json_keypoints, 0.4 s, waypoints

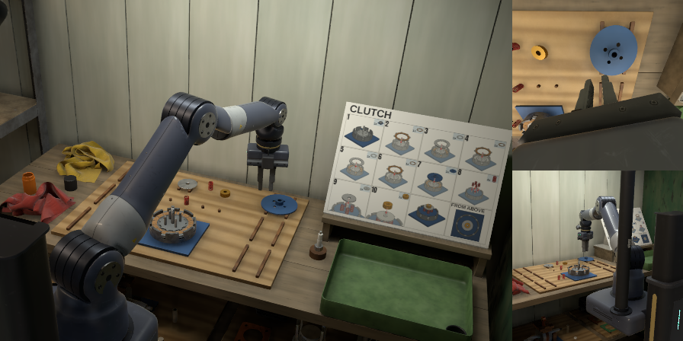R 658 -191 98, 1 -1 -100, 29 -96 1, 18. Base. Camera -720 -532 938, 84 23 -49, 29 -95 6
{"arm": {"points": [657.3, -189.4, 218.3, 652.9, -172.3, 98.0, 664.1, -208.9, 98.5]}, "base": [0.0, 0.0, 0.000]}

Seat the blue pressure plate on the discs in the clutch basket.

{"arm": {"points": [694.9, -226.9, 187.5, 686.3, -199.7, 67.3, 706.1, -254.5, 67.6]}, "base": [-0.1, 0.0, 0.000]}
